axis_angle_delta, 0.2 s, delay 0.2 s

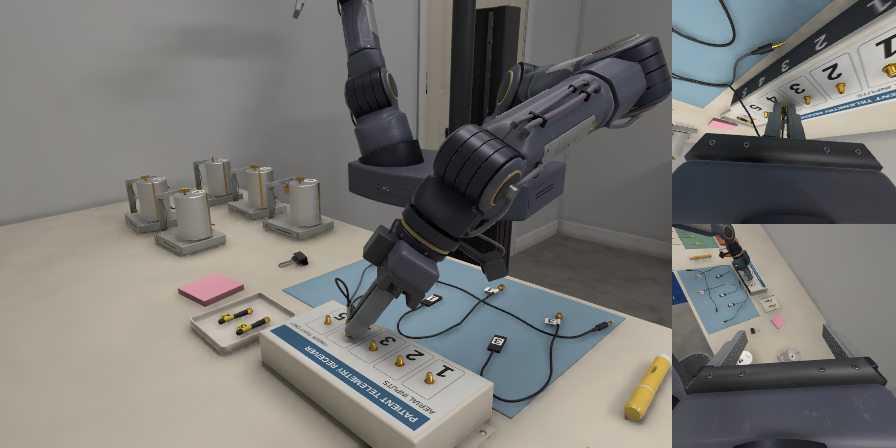R 388 -204 471, 68 43 -59, 71 -58 40, 110. L 694 240 56, 33 -46 -82, 81 58 0, 7. Camera 1085 552 346, -72 -62 -32, -65 76 -4

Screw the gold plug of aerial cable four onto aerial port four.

right position: 0.0 0.0 0.0; rotation: 0.13 -0.99 -0.02 0.1
left position: 0.0 0.0 0.1; rotation: 0.04 0.77 -0.64 0.1; gripper: 2.3
